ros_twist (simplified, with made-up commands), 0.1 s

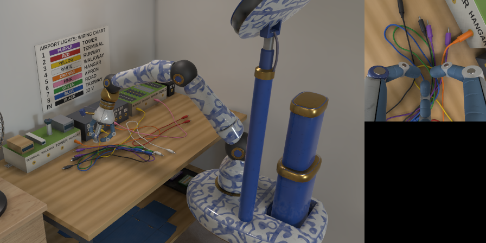R 606 186 63, 10 30 -95, 49 -85 -22, 20, tips 0 -18 132, 16 9 133, -15 9 133. Base. Camera -513 1257 960, 49 -74 -46, -82 -57 4

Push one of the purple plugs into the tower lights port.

twist: {linear: {x: 0.001, y: 0.003, z: -0.003}, angular: {x: 0.00, y: 0.00, z: 0.00}}
gripper: {position: 0.019}
thumb: {thumb_x: 0.000, thumb_y: 0.000, thumb_z: 0.000}
index: {index_x: 0.000, index_y: 0.000, index_z: 0.000}
middle: {middle_x: 0.000, middle_y: 0.000, middle_z: 0.000}
cmd_vel: {linear: {x: -0.002, y: 0.134}, angular: {z: 0.01}}
